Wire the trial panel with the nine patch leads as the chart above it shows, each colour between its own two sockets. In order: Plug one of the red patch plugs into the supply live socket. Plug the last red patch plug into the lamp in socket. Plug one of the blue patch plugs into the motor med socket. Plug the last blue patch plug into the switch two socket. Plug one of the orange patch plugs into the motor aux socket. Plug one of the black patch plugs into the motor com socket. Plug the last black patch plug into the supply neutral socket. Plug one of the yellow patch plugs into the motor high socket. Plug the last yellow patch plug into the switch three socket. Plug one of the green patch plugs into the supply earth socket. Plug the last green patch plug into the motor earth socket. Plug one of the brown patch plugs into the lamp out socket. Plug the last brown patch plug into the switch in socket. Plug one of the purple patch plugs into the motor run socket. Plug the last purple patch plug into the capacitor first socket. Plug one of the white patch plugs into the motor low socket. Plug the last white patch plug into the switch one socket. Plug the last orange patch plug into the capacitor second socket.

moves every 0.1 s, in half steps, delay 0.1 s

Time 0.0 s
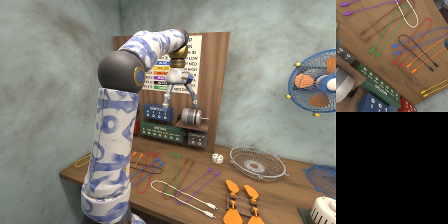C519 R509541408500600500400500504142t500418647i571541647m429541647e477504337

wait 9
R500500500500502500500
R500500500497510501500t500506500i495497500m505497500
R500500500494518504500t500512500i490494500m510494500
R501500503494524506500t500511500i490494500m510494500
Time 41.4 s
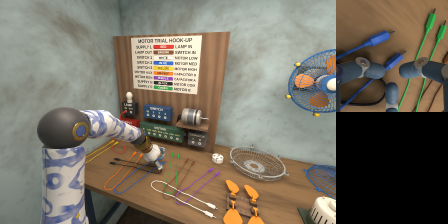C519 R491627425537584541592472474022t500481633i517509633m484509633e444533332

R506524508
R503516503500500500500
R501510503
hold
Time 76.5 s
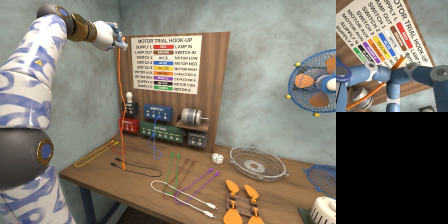C519 R452481421535509593583450474001t500491633i505503630m492506633e442532305

hold
hold
hold
hold
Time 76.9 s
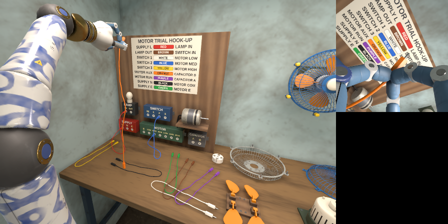C519 R452481421535509593583450474001t500491633i505503630m492506633e442532305

hold
hold
hold
hold
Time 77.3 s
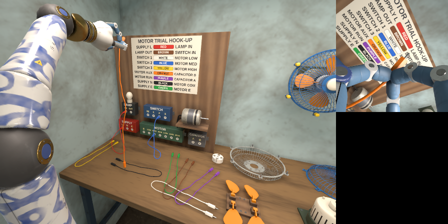C519 R452481421535509593583450474001t500491633i505503630m492506633e442532305

hold
hold
hold
hold
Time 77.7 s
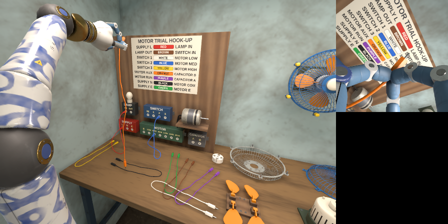C519 R452481421535509593583450474001t500491633i505503630m492506633e442532305

hold
hold
hold
hold
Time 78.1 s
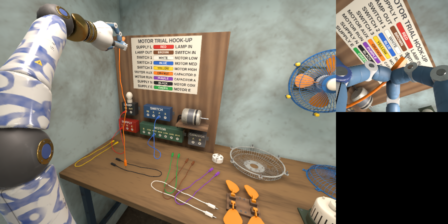C519 R452481421535509593583450474001t500491633i505503630m492506633e442532305

hold
hold
hold
hold
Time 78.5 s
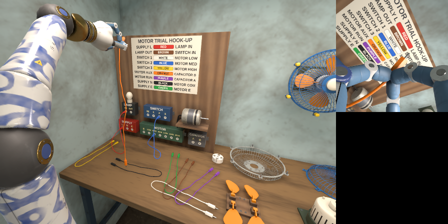C519 R452481421535509593583450474001t500491633i505503630m492506633e442532305

hold
hold
hold
hold
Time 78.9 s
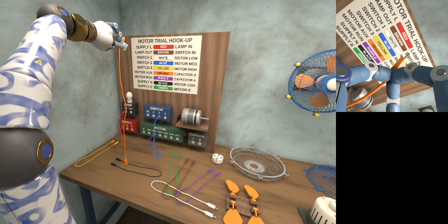C519 R452481421535509593583450474001t500491633i505503630m492506633e442532305

hold
hold
hold
hold
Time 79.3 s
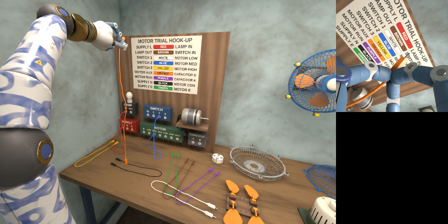C519 R452481421535509593583450474001t500491633i505503630m492506633e442532305

hold
hold
hold
hold
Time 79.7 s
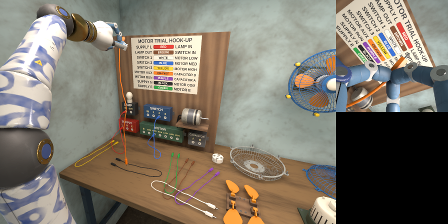C519 R452481421535509593583450474001t500491633i505503630m492506633e442532305

hold
hold
hold
hold
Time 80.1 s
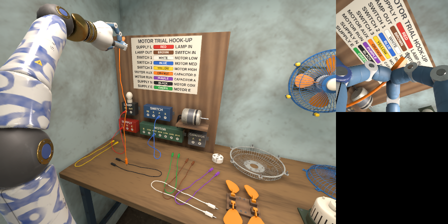C519 R452481421535509593583450474001t500491633i505503630m492506633e442532305

hold
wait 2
Re510500501
hold
R501500498e512500502
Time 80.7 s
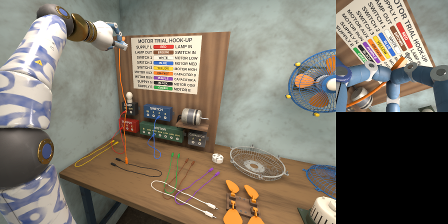C519 R452481421535509593583450474001t500491633i505503630m492506633e443532305

R498500493
R498500487497500501500
R497500484
R496500482496500501500
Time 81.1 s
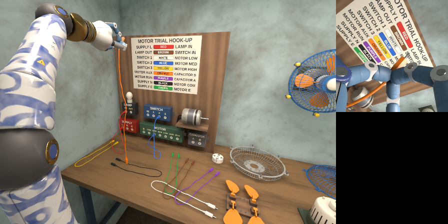C519 R451481420535510593583450474001t500491633i505503630m492506633e444532305

R495502477496500501500t500505497i497498499m506495495
R496504475495500502500
R496508475495502502500i497498498
R496510475495502502500
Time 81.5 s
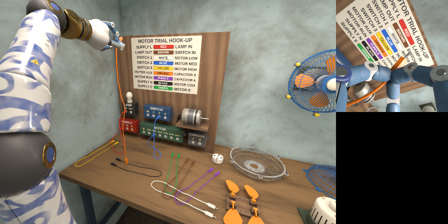C519 R451482415535513593583450475001t500491633i505503631m492506634e445532302

R497514472493500502500
R501518471492500504500
R501526471492500504500
R503530473493500502500
